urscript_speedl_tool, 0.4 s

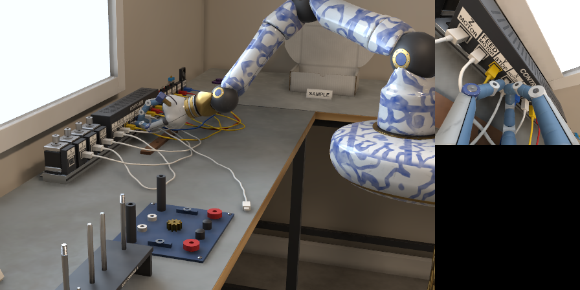R -200 472 1677, -89 33 31, 18 -37 91, 4, tips 0 -14 145, 1 1 140, -9 11 145. Base. Camera 527, 1 31 95, 100 -2 0

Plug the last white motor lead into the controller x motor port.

speedl(in_tool([0.006, 0.002, -0.003, -0.02, -0.01, -0.05]), a=5)
rq_move(255)
set_thumb([0.000, 0.000, 0.000])
set_index([0.000, 0.000, 0.000])
set_middle([0.000, 0.000, 0.000])
set_base([0.000, 0.000, 0.000])
